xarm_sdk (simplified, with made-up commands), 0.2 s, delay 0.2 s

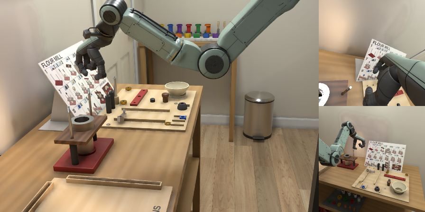R 573 469 225, 0 0 -100, 99 11 0, 30, tips 21 21 132, 22 88 131, 8 52 90, -13 48 79. Base. Camera -524 1048 582, 73 -58 -36, -63 -77 -3
arm.set_servo_cartesian([573.2, 468.9, 225.1, -179.9, -0.2, 96.3])
arm.set_gripper_position(224)
arm.move_thumb(21.1, 20.6, 132.3)
arm.move_index(22.0, 87.8, 130.8)
arm.move_middle(8.1, 52.3, 90.0)
arm.move_ring(-13.3, 48.5, 79.3)
base.move(0.0, 0.0, 0.0)

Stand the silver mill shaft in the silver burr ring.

arm.set_servo_cartesian([642.7, 398.3, 206.0, -179.8, -0.2, 106.9])
arm.set_gripper_position(95)
arm.move_thumb(21.9, 33.3, 128.6)
arm.move_index(22.8, 77.3, 130.6)
arm.move_middle(8.2, 52.1, 90.1)
arm.move_ring(-13.3, 48.7, 79.0)
